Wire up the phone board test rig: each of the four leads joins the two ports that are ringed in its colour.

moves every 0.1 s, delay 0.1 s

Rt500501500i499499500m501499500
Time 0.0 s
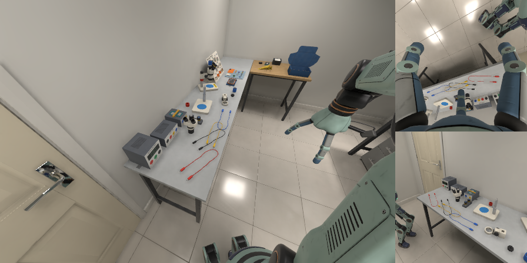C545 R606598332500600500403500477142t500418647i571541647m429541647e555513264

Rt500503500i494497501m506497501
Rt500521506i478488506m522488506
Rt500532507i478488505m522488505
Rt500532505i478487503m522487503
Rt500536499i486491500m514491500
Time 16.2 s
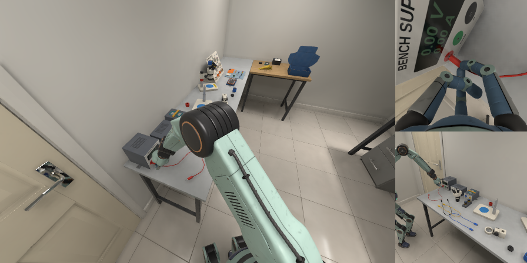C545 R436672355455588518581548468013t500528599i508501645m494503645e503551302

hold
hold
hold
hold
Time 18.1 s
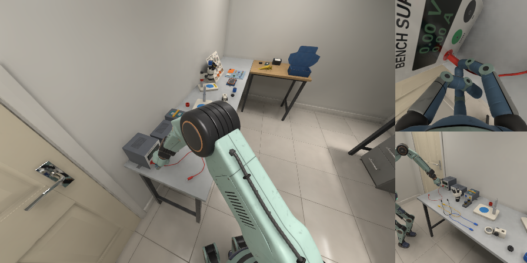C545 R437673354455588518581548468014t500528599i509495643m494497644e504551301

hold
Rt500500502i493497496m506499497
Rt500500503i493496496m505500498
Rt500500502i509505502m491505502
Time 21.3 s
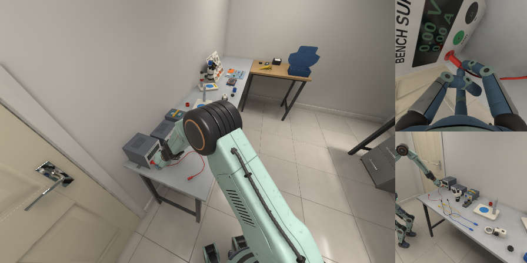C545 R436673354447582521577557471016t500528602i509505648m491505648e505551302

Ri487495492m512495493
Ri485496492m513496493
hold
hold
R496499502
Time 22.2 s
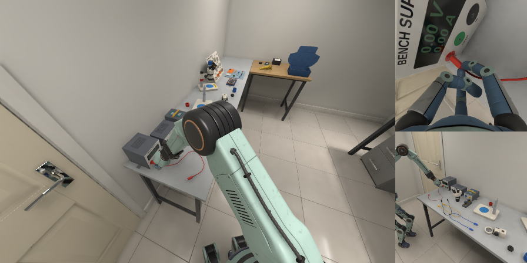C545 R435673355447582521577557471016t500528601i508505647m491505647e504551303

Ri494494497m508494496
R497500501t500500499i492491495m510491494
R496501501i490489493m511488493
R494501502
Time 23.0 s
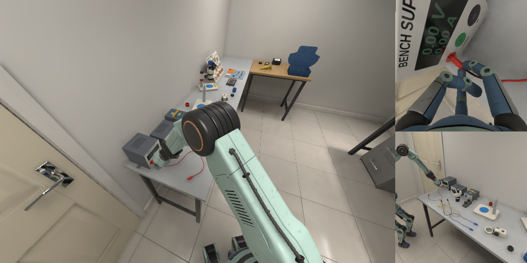C545 R434673355447582521577557470019t500528602i509508648m491508648e504552303

Ri491489493m507489494
Rt500500498i490488491m511488492
Ri485483488m515484488
R493500502i486482488m515484488
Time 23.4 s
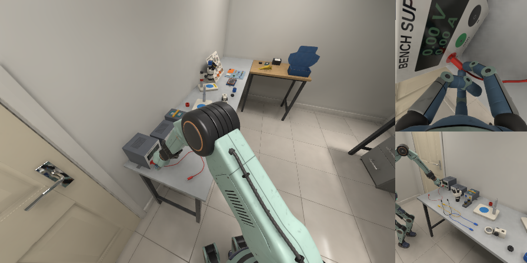C545 R434673355447582520577557470018t500528601i508507646m490507646e504552303

Ri487482487m515484488
Rt500500501i486483487m515486487
hold
Rt500500502
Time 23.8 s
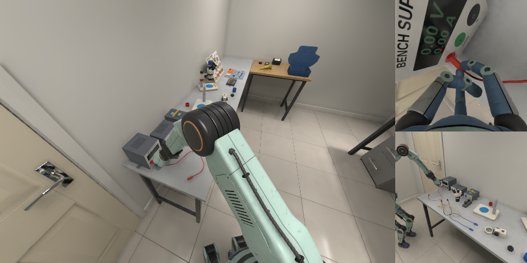C545 R434673355447583520577556470015t500528601i508502645m491502644e504552303

hold
hold
hold
hold
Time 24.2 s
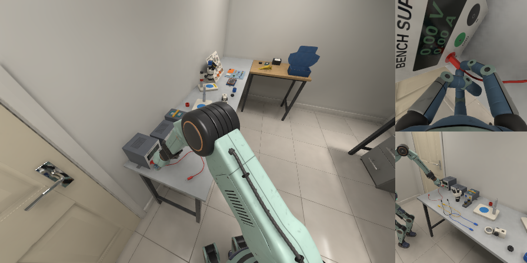C545 R435673355447583520577556470014t500528603i508502644m491502644e504552303

hold
R489498504
R487498505
R487498504
hold
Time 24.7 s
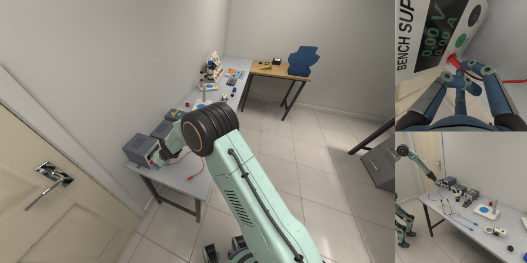C545 R434673355448583520577556470015t500528603i508503644m491503644e503553303

hold
hold
R488498504
hold
R488499504
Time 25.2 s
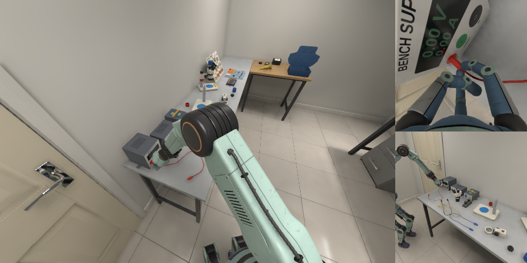C545 R433673355448583520577556470015t500528603i508504645m491504644e503553303

hold
hold
R492498502t500499499
R496499500i491490494m509491494
R499499499t500499499
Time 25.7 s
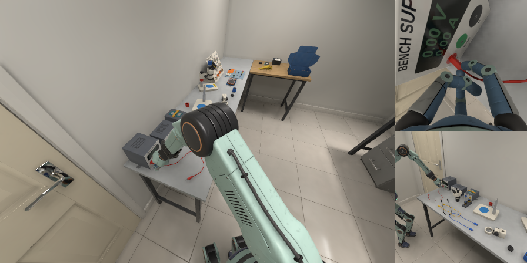C545 R433673355448583520577556470015t500528602i508503644m491503644e503553303

R502498498t500500498m509493494
R504499498
R506499497t500501499i489493493m508496495
R505499498
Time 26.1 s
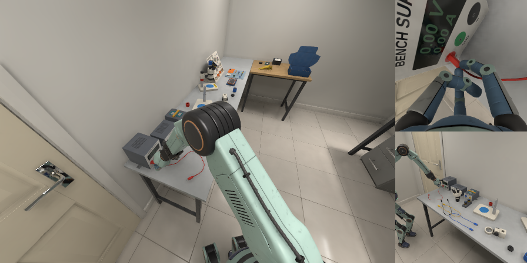C545 R436673354447582521577557471014t500527600i509499644m492498642e505552303

hold
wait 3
Rt500499499i505503501m496503501
Ri504502501
hold
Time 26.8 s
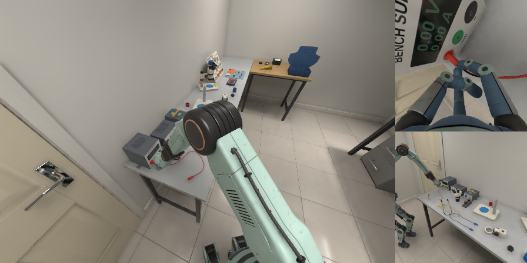C545 R437673354447582521577557471014t500528600i507496643m492497642e505551303

Ri505506502m495506503
Rt500500501i503508503m498506503
Rm500505502
Rt500499499i500505502m501503502
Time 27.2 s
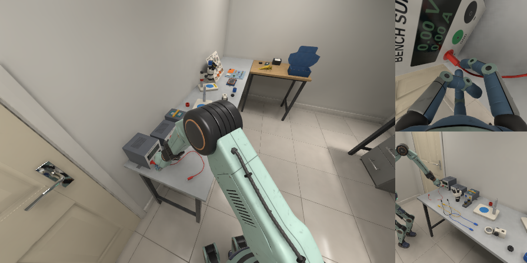C545 R437673354447582521577557471018t500527599i512500644m488502644e505551303

hold
Rm500501501
Rt500500499
Rm500501500
hold
R501498499t500501501
R506490497
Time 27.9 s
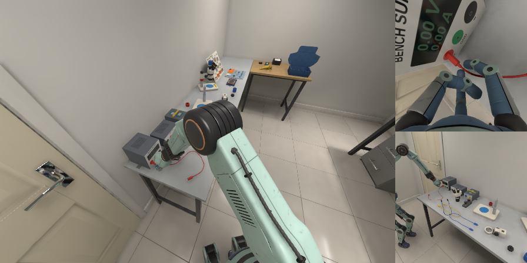C545 R437673354447582521577557471020t500527598i512507647m488506646e505551303

R512481495500499500500t500501502
R520471492500496499500t500501502
R525466490499492498500t500500501
R529465488498484496500t500499499
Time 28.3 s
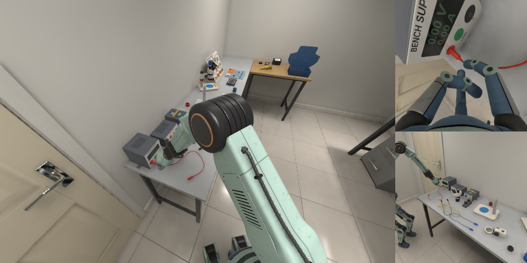C545 R442665352447582520578557473021t500528600i512507647m488507646e510544299

R531468488498477493500t500499500
R532471488499473492500t500499499
R532472488499473492500t500500498
R527477490499477492500t500500498
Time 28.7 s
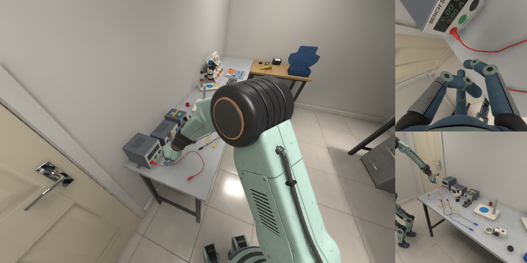C545 R455651346450587503587550497020t500527600i512507647m488507646e520534294

R520483493500483494500
R511490496500491497500t500500501
Rt500500502
R500500500499499499500t500501502
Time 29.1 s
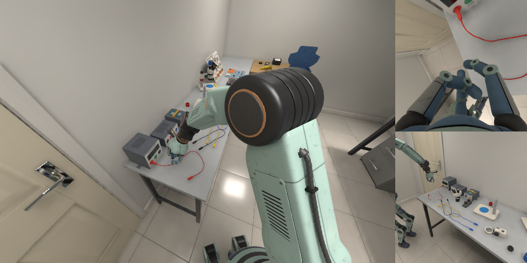C545 R464643343458590492588543519021t500527598i512507647m488507646e524530291

hold
R499500500500500500500t500500499
R500500500t500499499
hold
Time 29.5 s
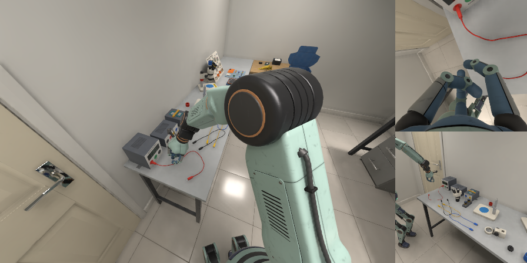C545 R464643343459591490589542519021t500528600i512507647m488507646e524530291

Rt500499499
Rt500500499 B501499501
B501497503
Rt500501501 B502495505
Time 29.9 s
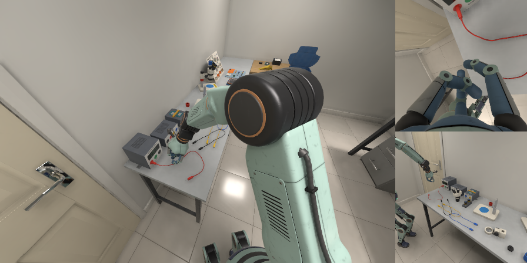C545 R464643343459591491589542520020t500527598i512507647m488507646e524530291

B504492506
Rt500501502 B505490508
Rt500500501 B506488510
Rt500499499 B506486512
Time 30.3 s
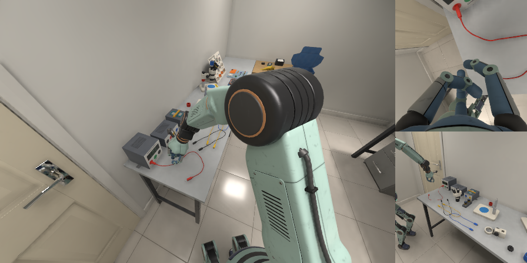C545 R464643343459591491589542519021t500528600i512507647m488507646e524530290

Rt500499500 B507484514
Rt500499499 B509482516
Rt500500499 B510480517
B511478519
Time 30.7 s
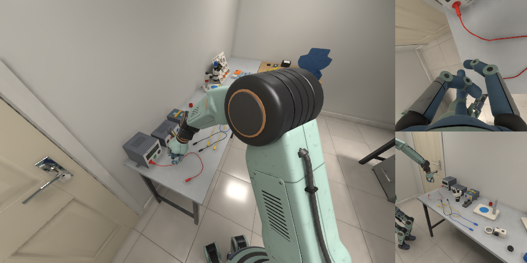C545 R464643343459591491589542520020t500527599i512507647m488507646e524530291

B511477520
Rt500500501 B512475522
B513473523
Rt500501502 B514472525
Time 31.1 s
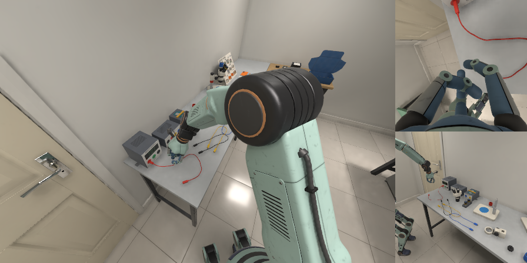C545 R464643343459591491589542520021t500527598i512507647m488507646e524530291

B515471526
Rt500500499 B515469527
Rt500499499 B516467528
B517466530
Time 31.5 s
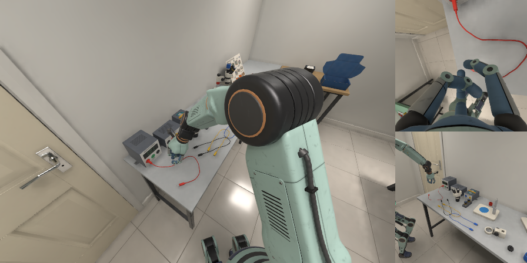C545 R464643343459591491589542519021t500528599i512507647m488507646e523530290

Rt500499499 B518465531
Rt500500499 B518464531
B518463532
Rt500501501 B518463532
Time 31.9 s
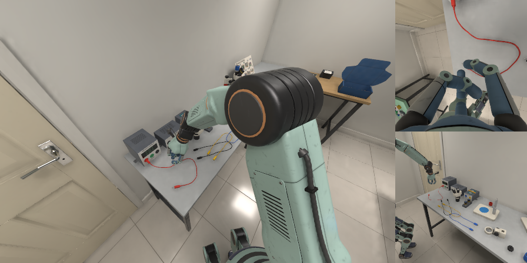C545 R464643343459591491589542519020t500527598i512507647m488507646e525530291

B519462533
Rt500501502 B520462534
Rt500500501 B520461535
Rt500499499 B520460535
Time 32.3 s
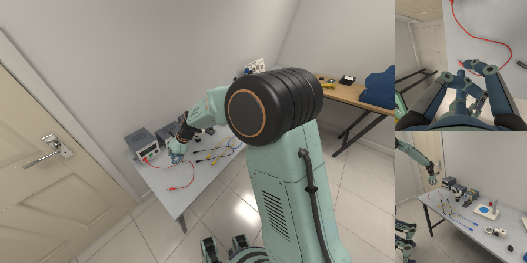C545 R464643343459591491589542519021t500528599i512507647m488507646e524530291

Rt500499500 B520460535
Rt500499499 B520460535
Rt500500499 B520461534
B520461534
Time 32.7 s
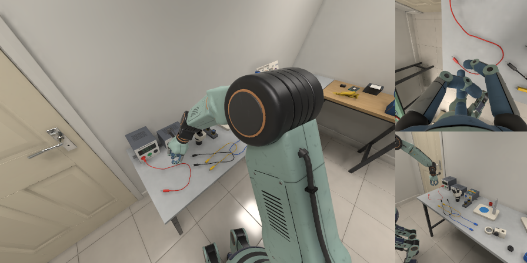C545 R464643343459591491588542519020t500527599i512507647m488507646e523530290

B520460535
Rt500500501 B519460535
B519460534
Rt500501502 B519462533
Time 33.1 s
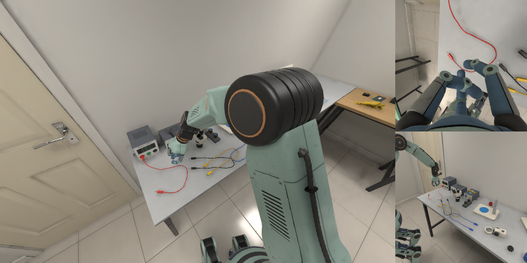C545 R464643343459591491589542519021t500527598i512507647m488507646e524530291

B519463532
Rt500499499 B519464532
Rt500499499 B518465531
B517465531
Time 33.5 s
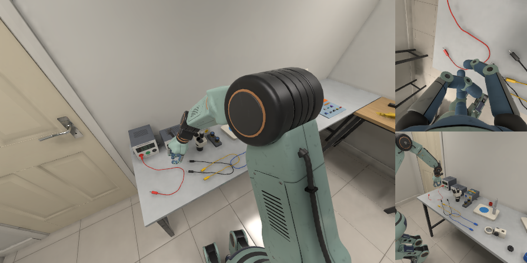C545 R464643343459591491588542519021t500527599i512507647m488507646e523530290

Rt500500499 B516466529
B516468528
B515470526
Rt500500501 B515471526
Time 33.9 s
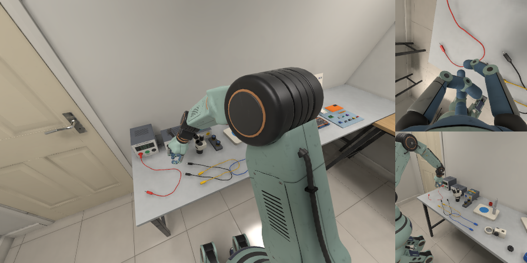C545 R464643343459591491588542519020t500527598i512507647m488507646e523530290

B514472524
Rt500501502 B513474523
B512475521
Rt500500498 B510478519
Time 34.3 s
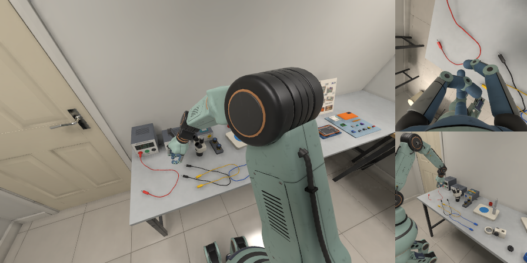C545 R464643343459591491588542519021t500527600i512507647m488507646e523530290

Rt500499499 B509480518
B509482516
Rt500499499 B508483515
Rt500500499 B507485513
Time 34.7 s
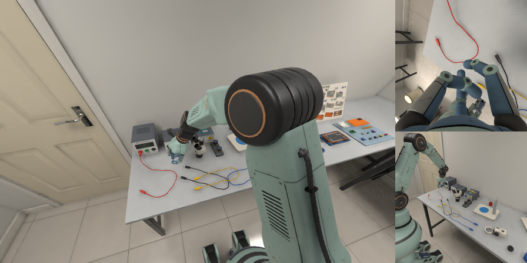C545 R464643343459591491589542520020t500527599i512507647m488507646e524530291

R500500500 B506487511
Rt500501501 B505490509
Rt500501502 B504492507
Rt500501502 B503494505
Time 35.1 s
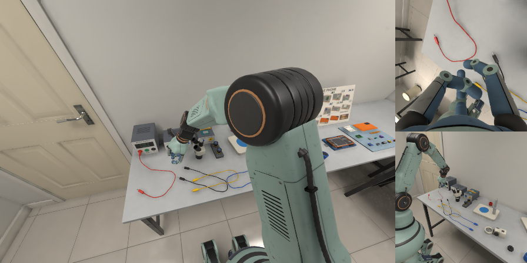C545 R464643343459591491588542519021t500527598i512507647m488507646e524530291

Rt500500501 B502496503
Rt500499499
Rt500499500
Rt500499499
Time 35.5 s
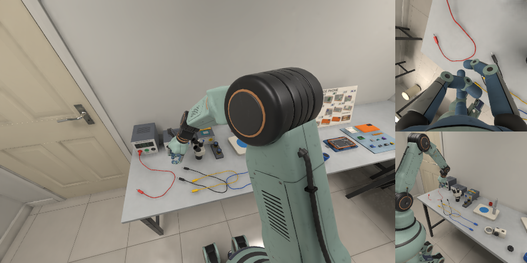C545 R464643343459591491588542519021t500528599i512507647m488507646e524530291

Rt500500499
hold
hold
Rt500498507i503502500m497502500
Rt500496512
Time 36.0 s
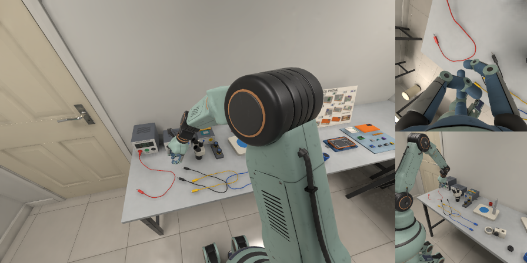C545 R464643343459591491588542519021t500527598i512507647m488507646e524530291

Rt500495512i507504502m492505503
Rt500494512i508505503m492504503
Rt500495509i508505503m492504503
Rt500493511i508505502m492505502
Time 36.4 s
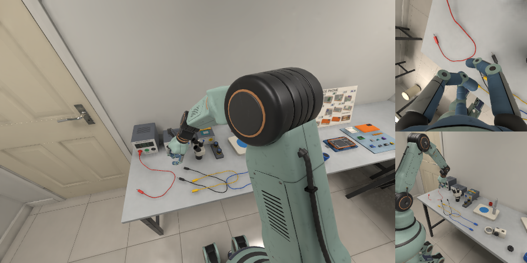C545 R464643343459591491588542519027t500522612i518510648m481511648e524530291

Rt500492511i508505502m492505502
Rt500492511i508505502m492505502
Rt500491510i508505501m492505501
Rt500490510i508505501m492505501
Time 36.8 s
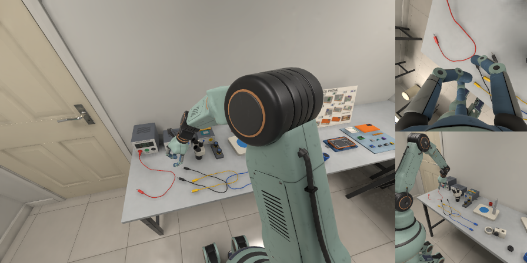C545 R464643343459591491588542519035t500513625i528516651m472516651e524530291

Rt500489510i508505501m492505501
Rt500489509i508505501m492505501
R500498500t500488508i508505500m492505500
R501487501t500488508i508505500m492505500
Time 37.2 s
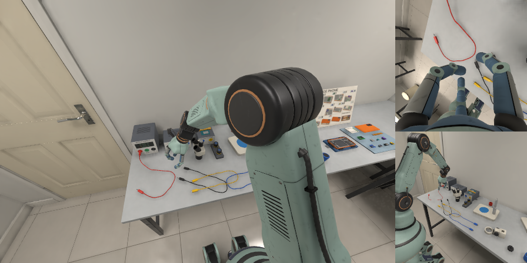C545 R464643343459591491588542519041t500500638i537522652m463522652e524530291

R504474503500500499500t500487507i509505500m492505500
R511462509501500495500t500487506i509504499m491505499
R518458516502500492500t500486505i509504499m491504499
R525461524502500489500t500489503i508505499m491504499
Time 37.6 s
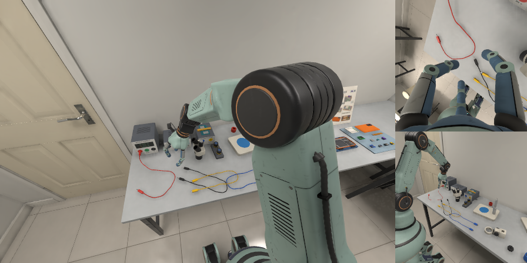C545 R466633345461592491590540520067t500485648i547527652m453527652e527526287

R531469529502499488500t500489503i508505499m492505499
R536480533502499488500t500488502i508505498m492505498
R539489536503500488500t500488502i507504498m493505498
R539499536503500488500t500488501i506504498m493504498
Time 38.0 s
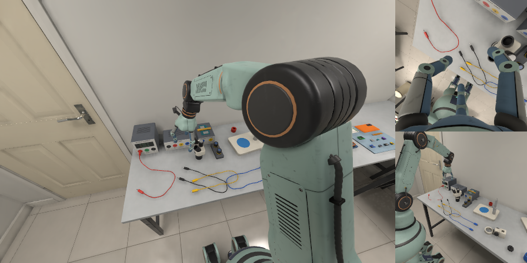C545 R478620355475597494594526521088t500472652i556532651m444532651e530526287

R539509535503500488500t500488501i506504498m493504498
R535522532503500489500t500488500i506503497m494503497
R530531528502500490500t500488500i506503498m495503498
R519533519502499493500t500488499i504502498
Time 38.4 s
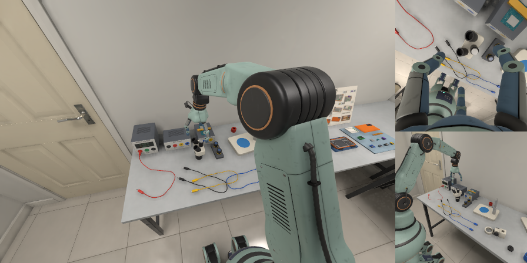C545 R497623372494600499597507521114t500454653i564537648m435537648e530531295

R509530509t500488499
R503518502t500488498
R501506500t500488498
Rt500488497
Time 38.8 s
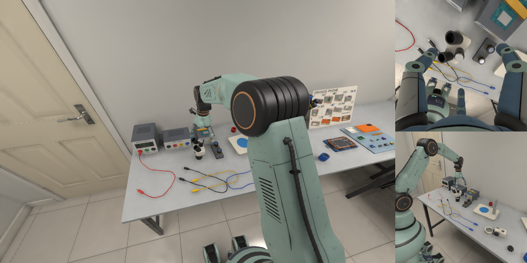C545 R503635377500600500597500522129t500439652i568539647m432539647e529537301

Rt500488497
R500501500t500490496
R500507499
R500514497
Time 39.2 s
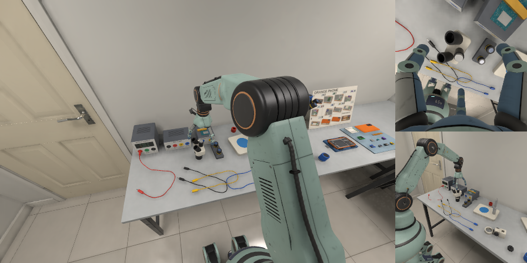C545 R503635377500600500597500522138t500426649i568539647m432539647e529537301

R500517496
R500518497499499500500
R500521498
R500525499
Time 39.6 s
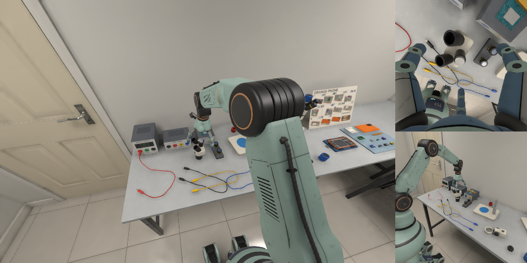C545 R503642376500600500597500523140t500422647i568539647m432539647e529538303

R500527500
R500527500
R500527500
R500524500
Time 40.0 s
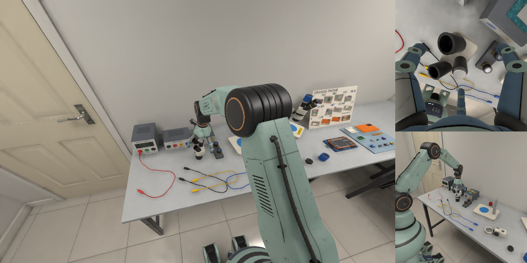C545 R503653376500600499597500523140t500422647i568539647m432539647e528543307

R500515500
hold
hold
hold
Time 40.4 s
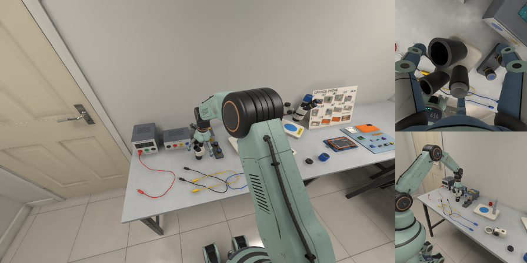C545 R503660376500600499597500523140t500422647i568539647m432539647e527546309

Rt500510502i490494502m507496501
Rt500530506i479488505m521487505
Rt500532505i479488504m521487504
Rt500532502i479488502m522488502
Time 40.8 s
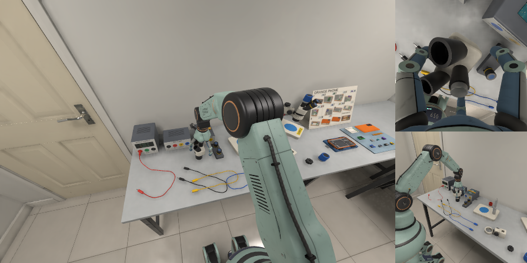C545 R503660376500600499597500523109t500441651i555532650m444532650e527546309

Rt500524499i479488500m522488500
Rt500529496i479488498m521488498
Rt500531493i480487496m520487496
Rt500534491i481485495m519485496
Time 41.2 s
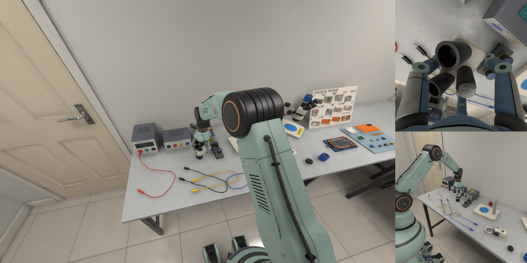C545 R503660376499600499597501523070t500459653i535524651m462526651e527546309

Rt500534490i484481495
Rt500534489i486480495m516482496
Rt500534489
Rm515481497
R501499500
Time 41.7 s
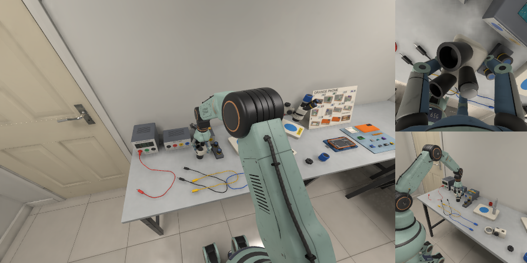C545 R503660376500600499597501523068t500462652i533525650m464529651e527546309

R500492500501500499500
R500482500
R500469500
R501458500
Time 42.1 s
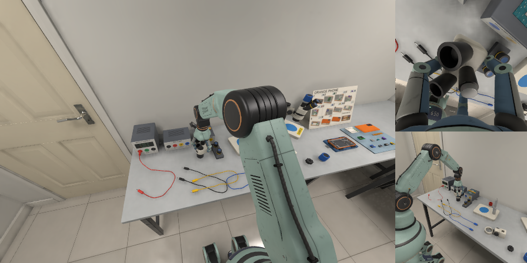C545 R503655376501600500597499523068t500462652i533525650m464529651e527544307

R505459502
R511466504
R522479508
R532490511
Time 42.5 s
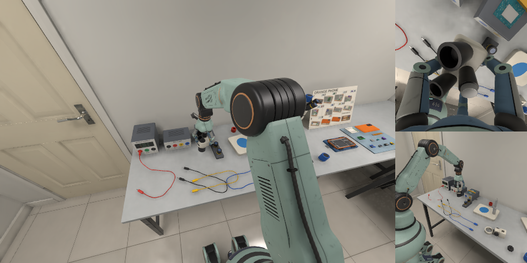C545 R507640377501600500597499523068t500462652i533525650m464529651e530538303

R536497512
R536498513
R536497513
R536497512
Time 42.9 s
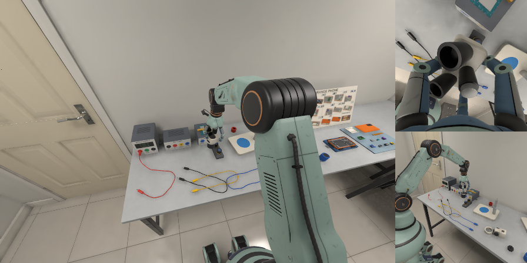C545 R522640383501600500597500523068t500462652i533525650m464529651e536539304

R535497512
R536497513
R536497512
R536497512
